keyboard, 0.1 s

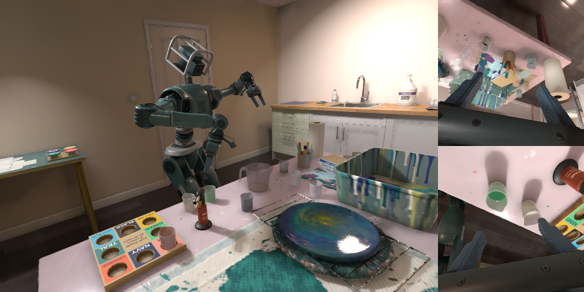R -73 354 956, -32 95 2, -10 -2 -99, 84. L 265 150 1512, 40 86 -31, 61 0 79, 87. Base. Camera 539, -2 26 96, 100 7 0

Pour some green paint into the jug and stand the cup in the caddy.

R> d3 f17 w6 q1
